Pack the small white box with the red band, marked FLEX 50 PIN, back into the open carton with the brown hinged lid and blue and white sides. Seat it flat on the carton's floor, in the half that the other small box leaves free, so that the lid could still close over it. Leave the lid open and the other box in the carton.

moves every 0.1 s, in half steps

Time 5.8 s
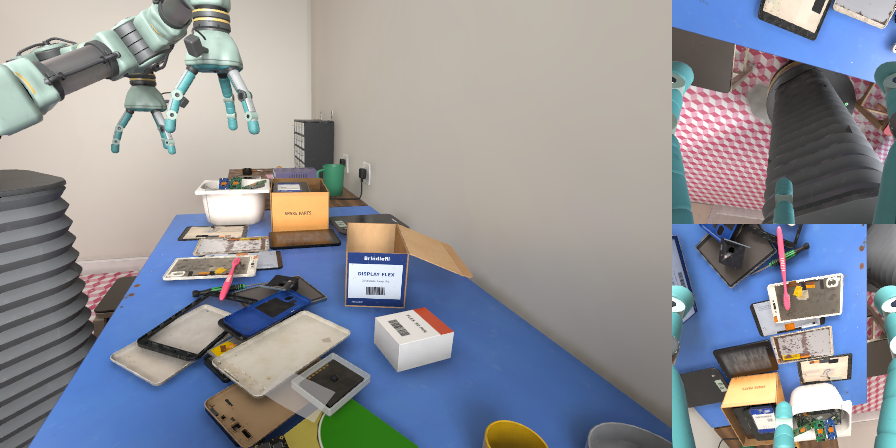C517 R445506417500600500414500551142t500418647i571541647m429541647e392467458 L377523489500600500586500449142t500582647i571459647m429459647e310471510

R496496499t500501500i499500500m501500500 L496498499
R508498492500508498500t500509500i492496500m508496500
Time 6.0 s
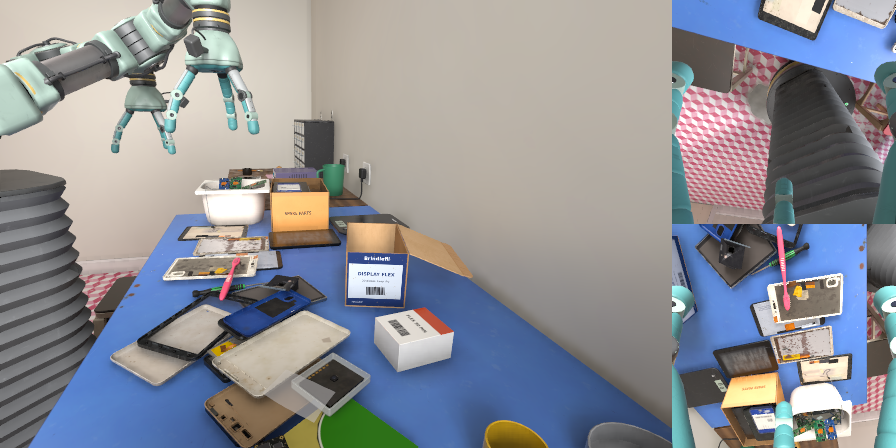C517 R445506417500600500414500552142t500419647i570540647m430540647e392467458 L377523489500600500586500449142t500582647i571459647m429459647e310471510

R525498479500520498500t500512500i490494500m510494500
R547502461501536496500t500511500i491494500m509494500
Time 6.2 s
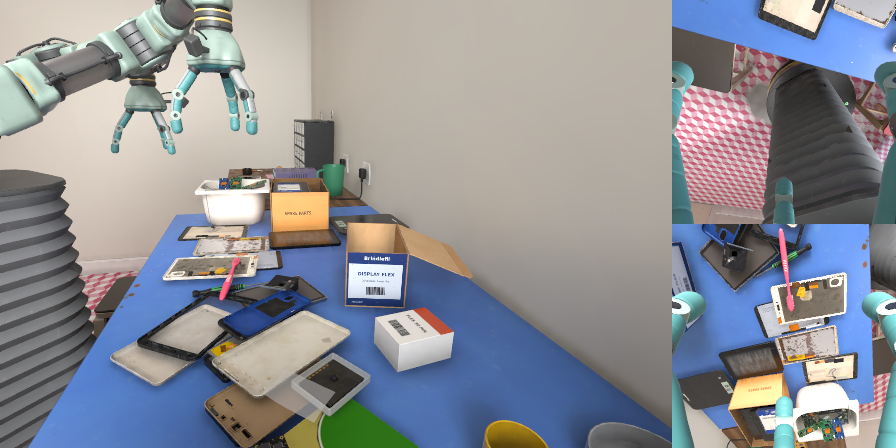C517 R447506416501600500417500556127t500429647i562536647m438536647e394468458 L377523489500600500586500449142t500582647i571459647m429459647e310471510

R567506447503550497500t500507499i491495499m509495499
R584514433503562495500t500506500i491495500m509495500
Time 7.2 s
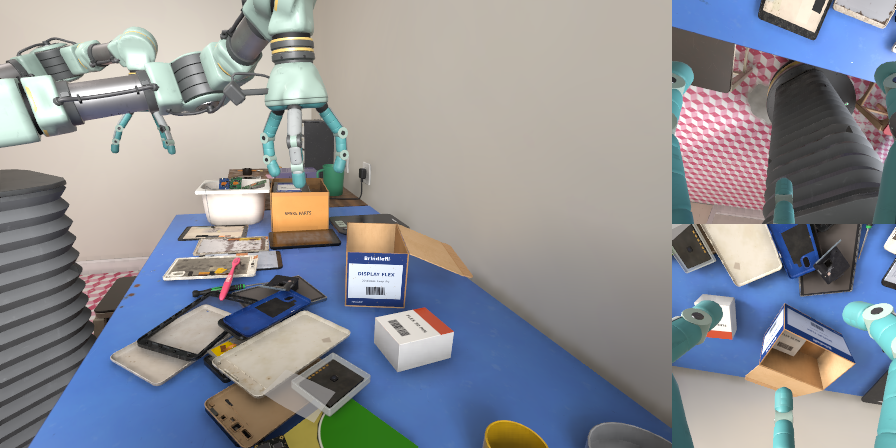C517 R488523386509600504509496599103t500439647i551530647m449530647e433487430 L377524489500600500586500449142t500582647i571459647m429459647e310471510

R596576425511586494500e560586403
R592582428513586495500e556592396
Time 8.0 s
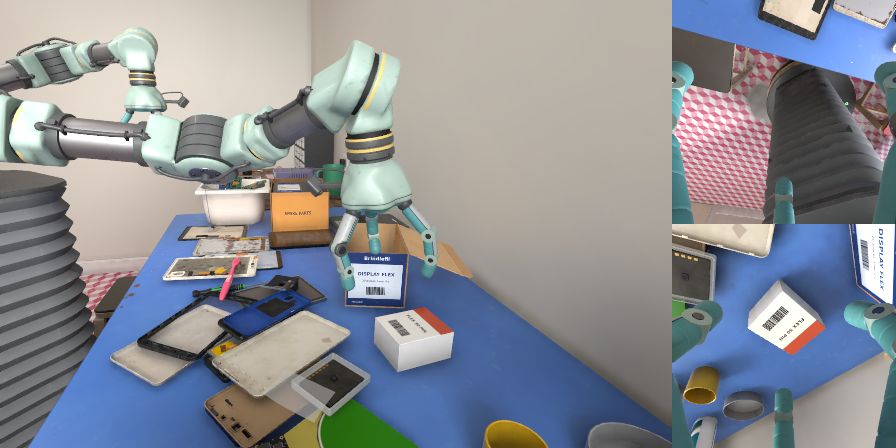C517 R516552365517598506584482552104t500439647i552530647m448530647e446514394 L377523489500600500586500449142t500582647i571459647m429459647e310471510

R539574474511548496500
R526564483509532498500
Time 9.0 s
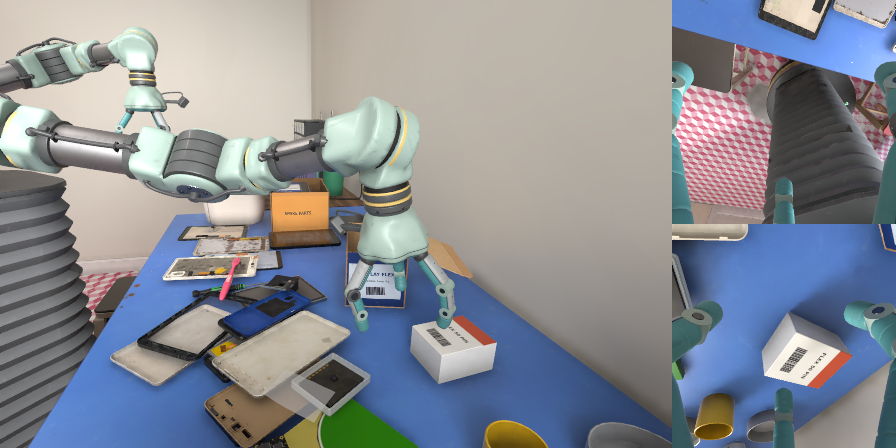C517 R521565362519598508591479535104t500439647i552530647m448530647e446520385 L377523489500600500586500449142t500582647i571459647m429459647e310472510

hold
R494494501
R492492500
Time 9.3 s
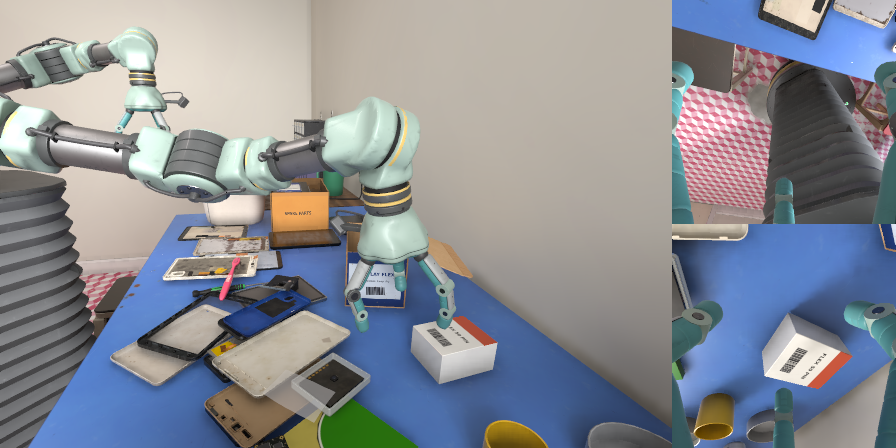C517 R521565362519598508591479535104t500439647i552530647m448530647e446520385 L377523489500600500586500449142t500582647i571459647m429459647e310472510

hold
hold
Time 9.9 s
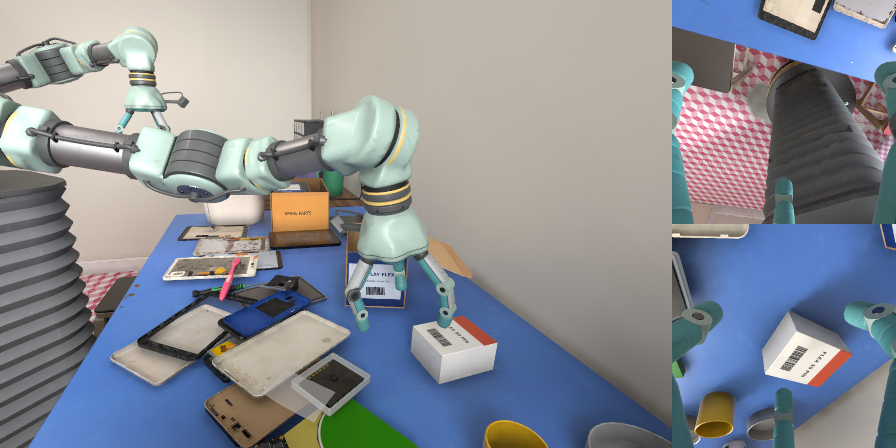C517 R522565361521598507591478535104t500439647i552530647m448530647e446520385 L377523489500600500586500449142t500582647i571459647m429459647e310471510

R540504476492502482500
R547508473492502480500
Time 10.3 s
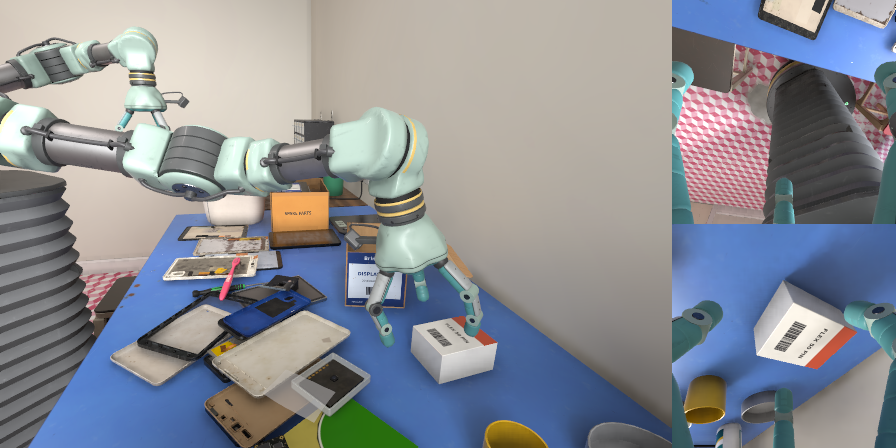C517 R530567357530595502589471535104t500439647i552530647m448530647e447518381 L377523489500600500586500449142t500582647i571459647m429459647e310472510

hold
R506502493
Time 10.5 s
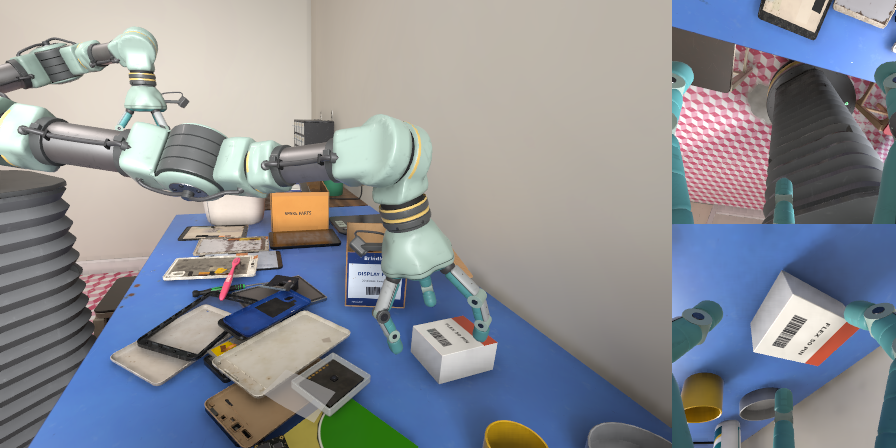C517 R532568356532595502589470535104t500439647i552530647m448530647e447518379 L377523489500600500586500449142t500582647i571459647m429459647e310472510

R498498500498500498500
hold
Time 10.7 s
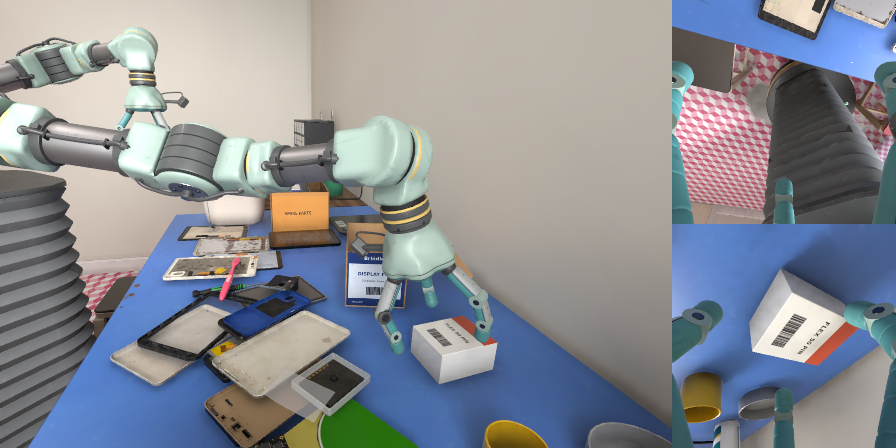C517 R532568356532595501589470535104t500439647i552530647m448530647e447518379 L377523489500600500586500449142t500582647i571459647m429459647e310472510

hold
hold
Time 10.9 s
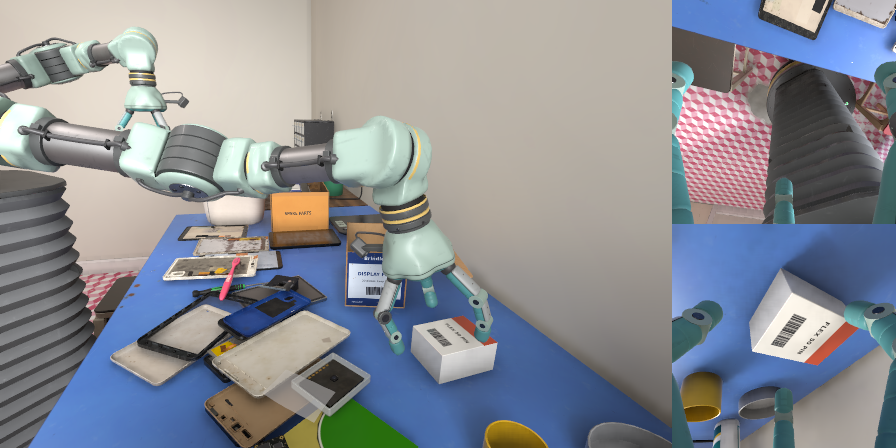C517 R532568356532595501588470535104t500439647i552530647m448530647e447518379 L377523489500600500586500449142t500582647i571459647m429459647e310472510

R496510499
R500524502
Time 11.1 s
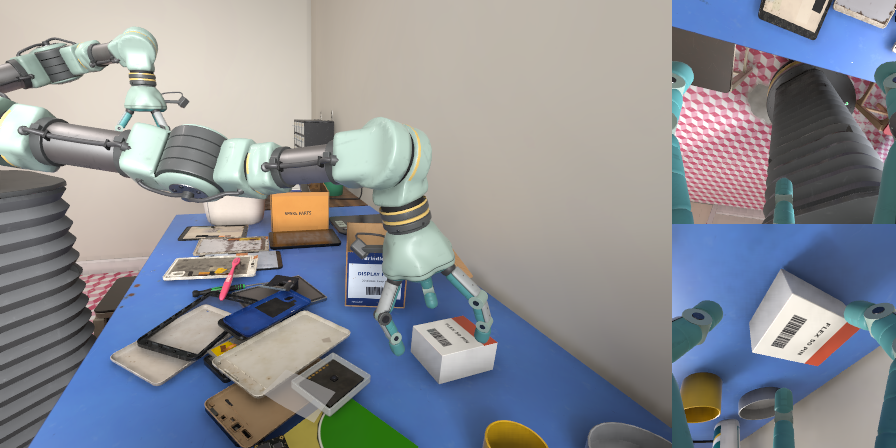C517 R532569356532595501588470535104t500439647i552530647m448530647e447518379 L377523489500600500586500449142t500582647i571459647m429459647e310472510

R500534502
R502534502t500504500i497499500m503499500
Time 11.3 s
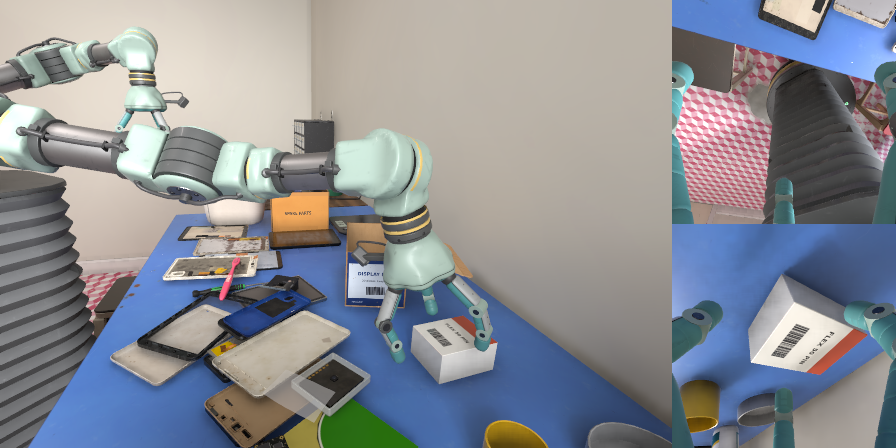C517 R533572356532595501588470535104t500440647i552530647m448530647e447519378 L377523489500600500586500449142t500582647i571459647m429459647e310472510

R500530500500500498500t500505500i496498500m504498500
R498524502t500503500i498499500m502499500
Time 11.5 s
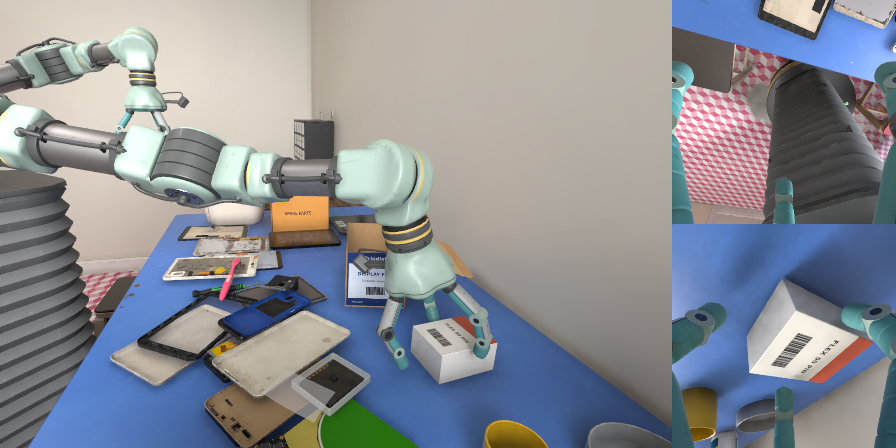C517 R533575356532595501588469535098t500443647i549529647m451529647e446519376 L377523489500600500586500449142t500582647i571459647m429459647e310472510

R496514501t500502500i498499500m502499500
Rt500505500i493496500m507496500
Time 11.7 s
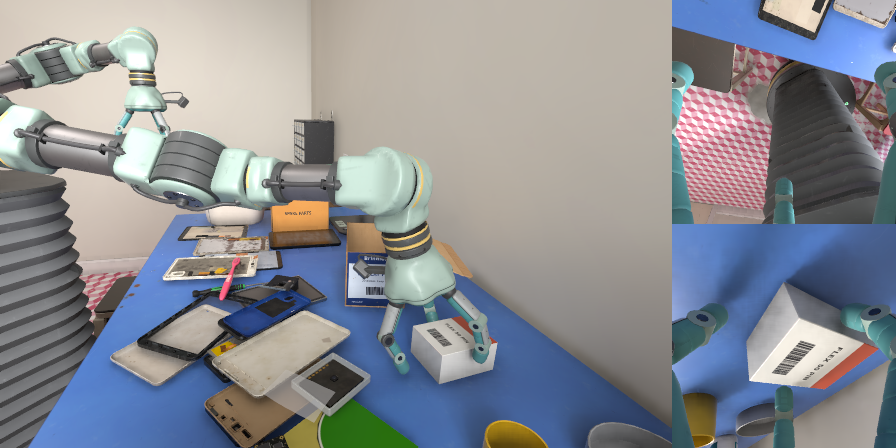C517 R534576357533595501588469535096t500444647i549528647m451528647e446520376 L377523489500600500586500449142t500582647i571459647m429459647e310472510

Rt500499500i499499500m501499500
Rt500503500i494497500m506496500
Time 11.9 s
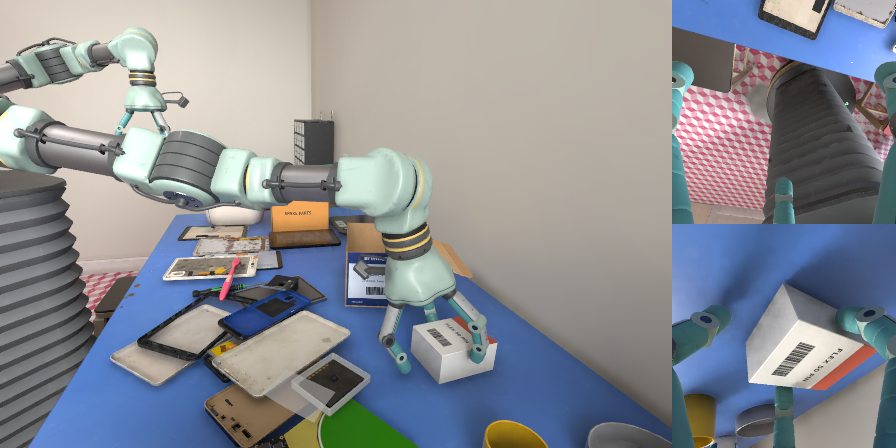C517 R534577357533595501588469535091t500445647i546527647m454526647e446520376 L377523489500600500586500449142t500582647i571459647m429459647e310472510

Rm504498500
hold
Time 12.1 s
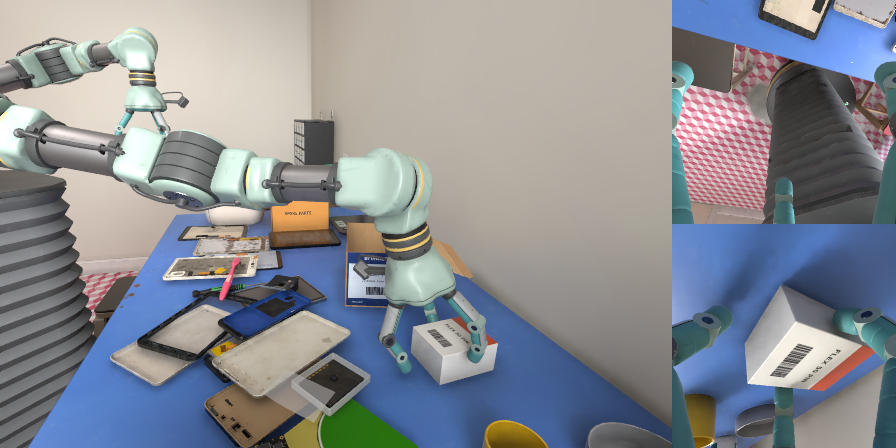C517 R534577357533594501588469535086t500447647i543525647m457525647e446520376 L377523489500600500586500449142t500582647i571459647m429459647e310472510

Rt500503500i500500499m502499500
Rt500504500i501500500m500500499
Rt500500499i499499500m501500500
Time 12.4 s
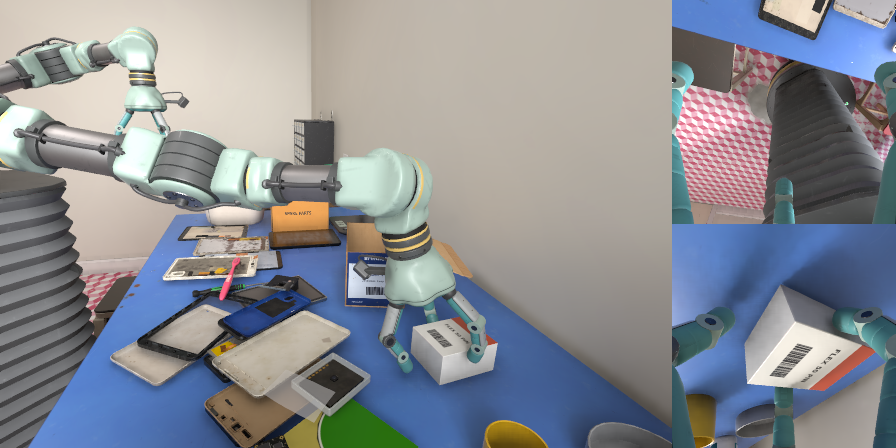C517 R534577357533595501588469535084t500450647i544525647m457525647e446520376 L377523489500600500586500449142t500582647i571459647m429459647e310472510

Rt500502500i494497500m505497500
Rt500504499i491495499m508496499
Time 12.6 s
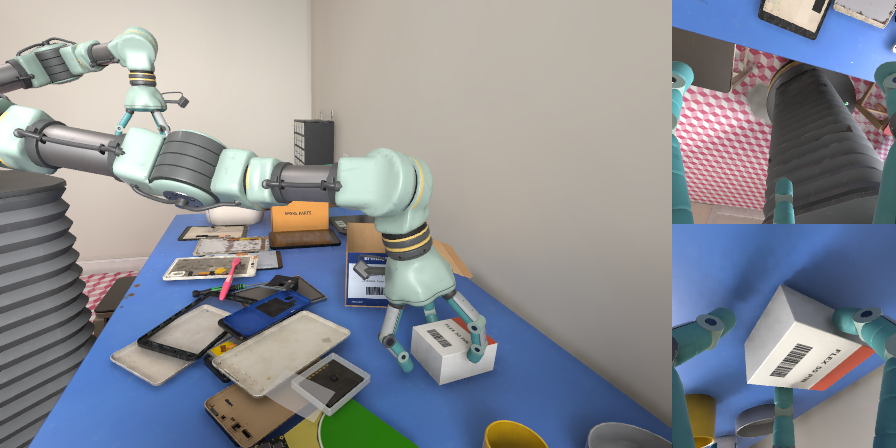C517 R534577357533595501588469535083t500450646i543525647m457524647e446520376 L377523489500600500586500449142t500582647i571459647m429459647e310472510

Rt500504500
Rt500504500i491496499m508496499
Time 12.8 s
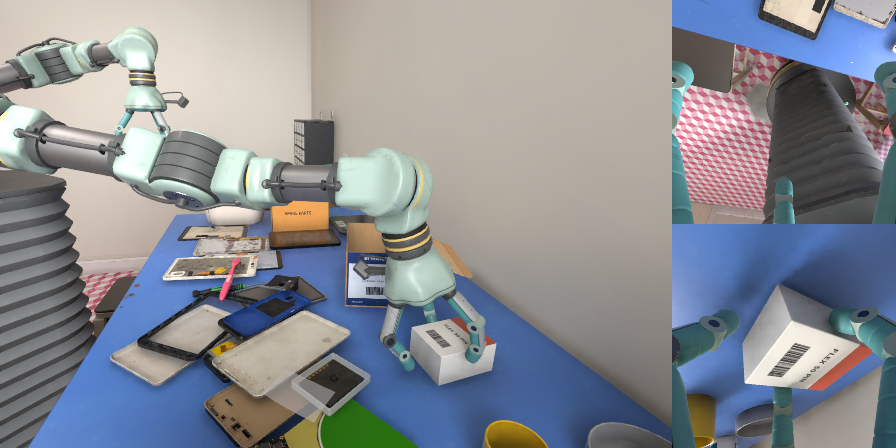C517 R534577357533595501588469535078t500453646i542522646m458522646e446520376 L377523489500600500586500449142t500582647i571459647m429459647e310472510

Rt500499500i499502500m501502500
Ri499502500
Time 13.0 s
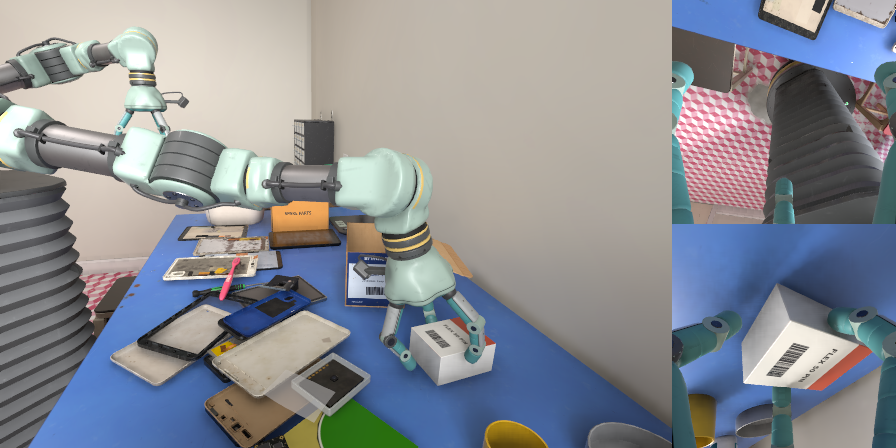C517 R534577357533595501588469535078t500454646i542522646m458522646e446520376 L377523489500600500586500449142t500582647i571459647m429459647e310472510

Rt500498500
Ri497501500m502502500
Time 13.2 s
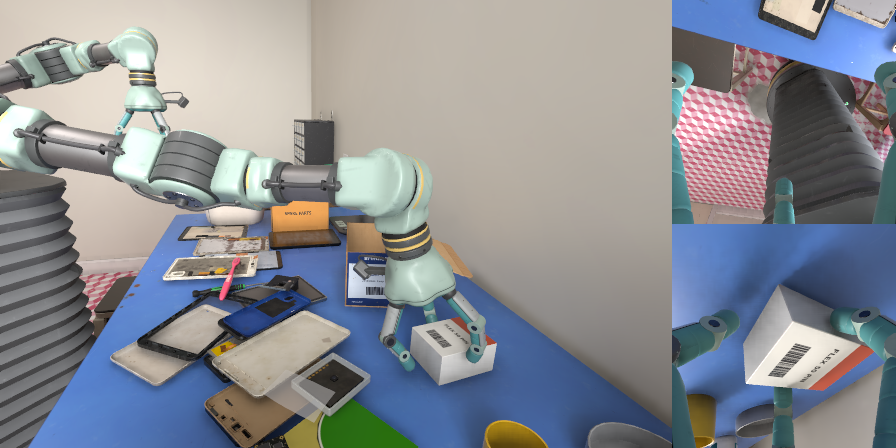C517 R534577357533595501588469535081t500453646i543524646m457524646e446520376 L377523489500600500586500449142t500582647i571459647m429459647e310472510

Ri497501500m503501500
hold
Ri496500500
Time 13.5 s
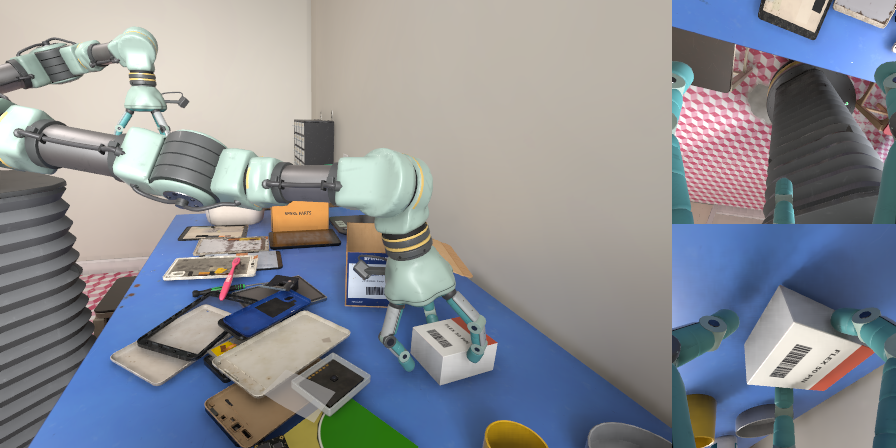C517 R534577357533595501588469535081t500452646i543525647m457525647e446520376 L377523489500600500586500449142t500582647i571459647m429459647e310472510

Rm504500500
hold
R492494500m505499500
Ri495499500
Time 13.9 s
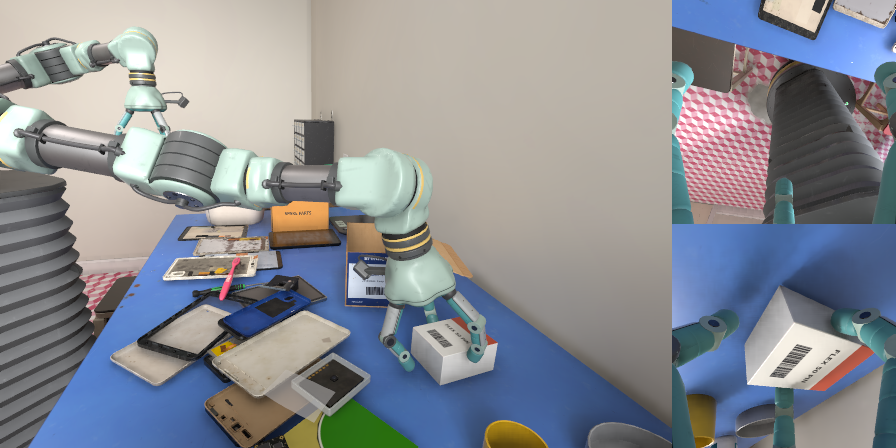C517 R534577357533595501588469535081t500452646i543525647m458525647e446520376 L377523489500600500586500449142t500582647i571459647m429459647e310472510

hold
Rm505499500
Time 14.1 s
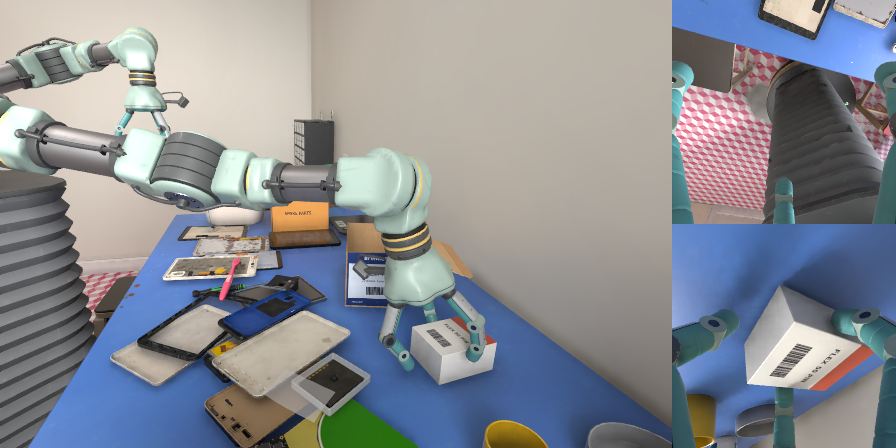C517 R533577357533595501588469536081t500452646i543525647m458525647e446520376 L377523489500600500586500449142t500582647i571459647m429459647e310472510

Rm505498500
Ri494499500
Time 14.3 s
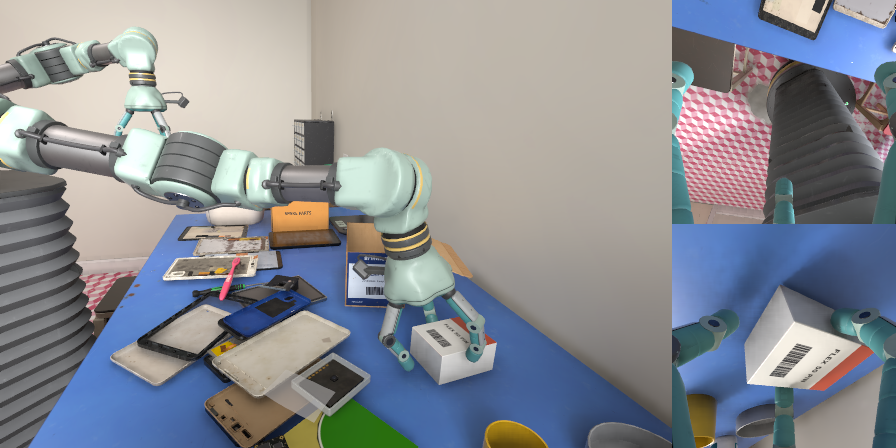C517 R533577357533595501588469536081t500452646i542525647m458525647e446520376 L377523489500600500586500449142t500582647i571459647m429459647e310472510

Ri494498500
Rm506499500
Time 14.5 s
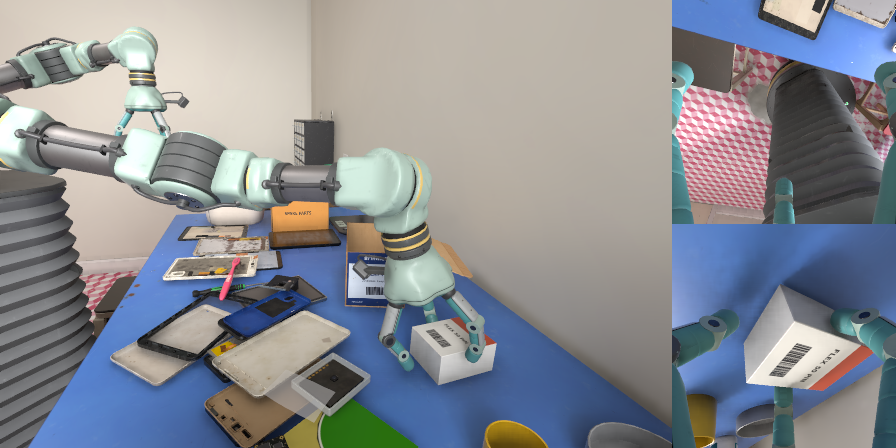C517 R533576357533595501588469535080t500452646i542524647m458524647e446520376 L377523489500600500586500449142t500582647i571459647m429459647e310472510

R492490500
R485476501i494498499m506499499
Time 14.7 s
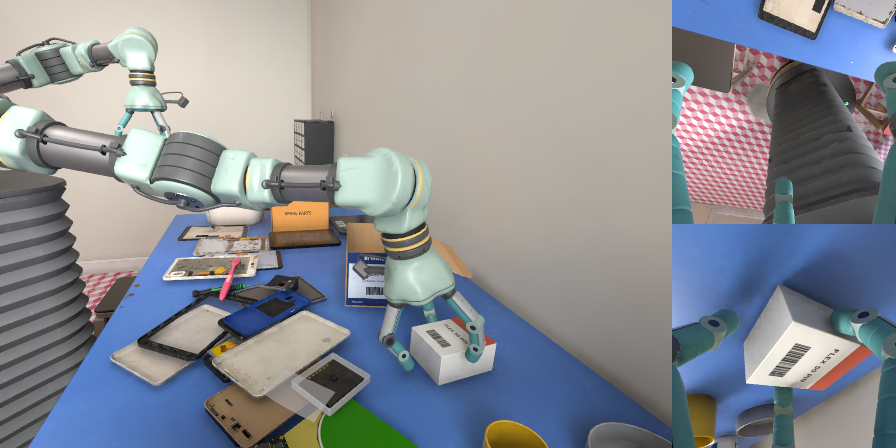C517 R533576357533595501588469535080t500452646i542524647m458524647e446520377 L377523489500600500586500449142t500582647i571459647m429459647e310472510

R481456504m506499499
R476436509i493499499
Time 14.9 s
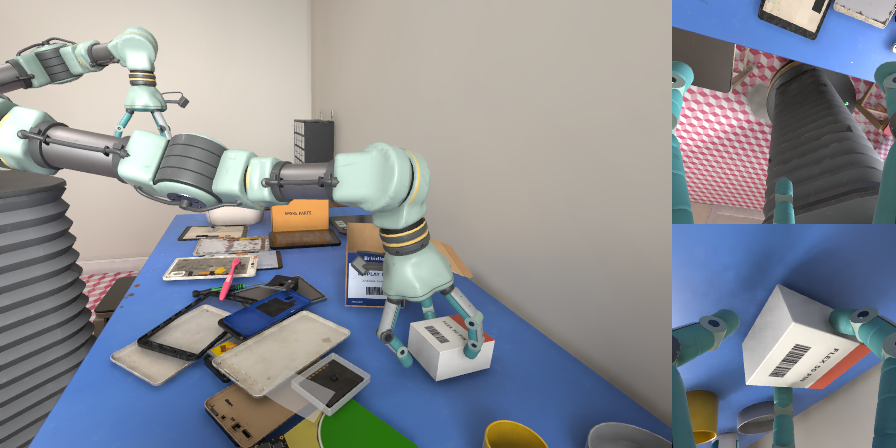C517 R532574357533595501588469535080t500452646i542523647m458524647e446521379 L377523489500600500586500449142t500582647i571459647m429459647e310472510

R471420520502502500500m507499499
R469408538506508501500
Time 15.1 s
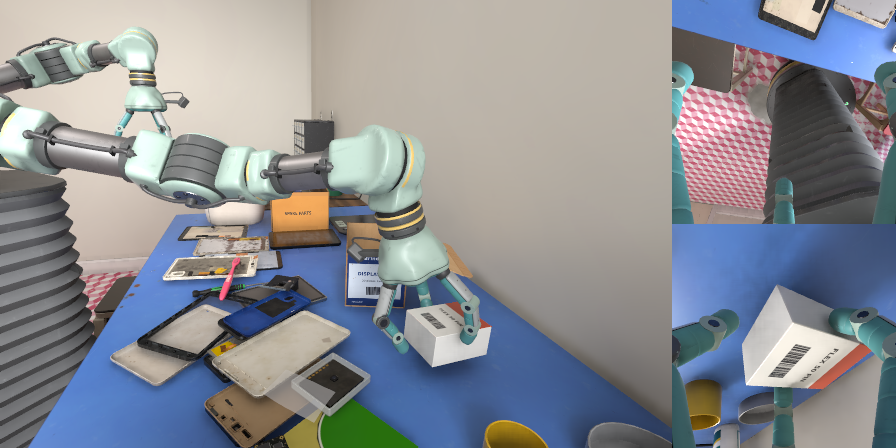C517 R531569358533595501588469535079t500452646i542523647m458524647e446521384 L377523489500600500586500449142t500582647i571459647m429459647e310472510

R466402560510514500500i493500499e498486565
R465402582512518501500
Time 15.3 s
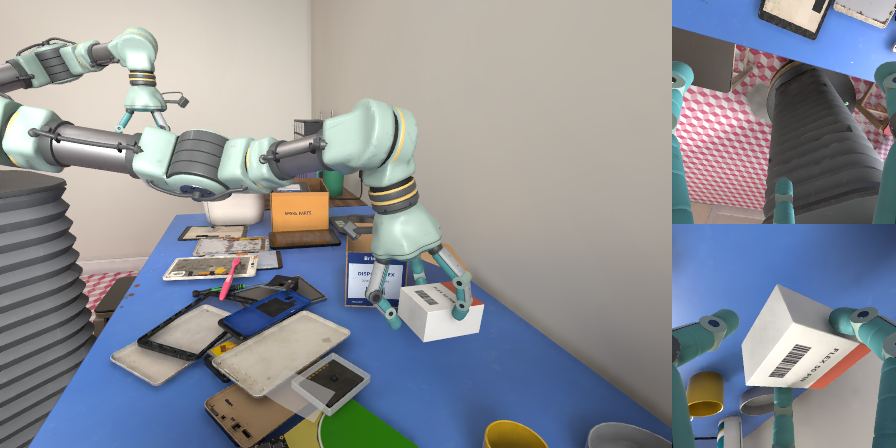C517 R528561362532595502590469532079t500452646i542523647m458523647e446520389 L377523489500600500586500449142t500582647i571459647m429459647e310471510

R463408602512520501500i492500499
R462418617514520501500
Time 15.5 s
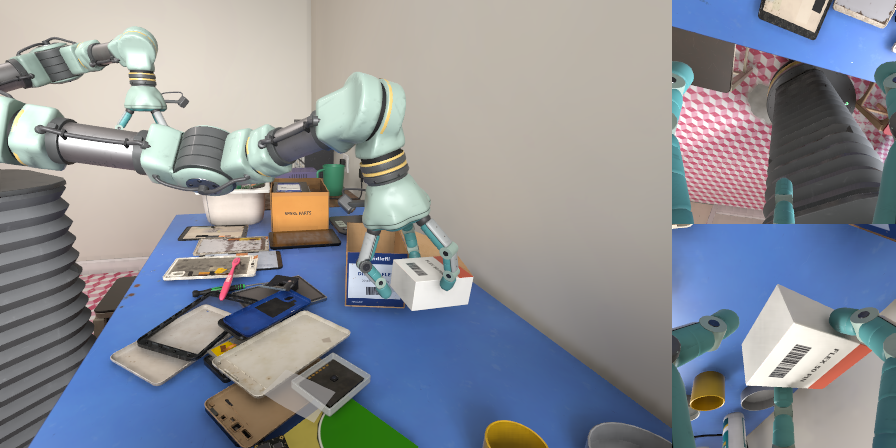C517 R526554369532595504591468526079t500452646i542524647m458523647e446519396 L377523489500600500586500449142t500582647i571459647m429459647e310471510

R460428626514522501500m507500499
R461438631514522503500
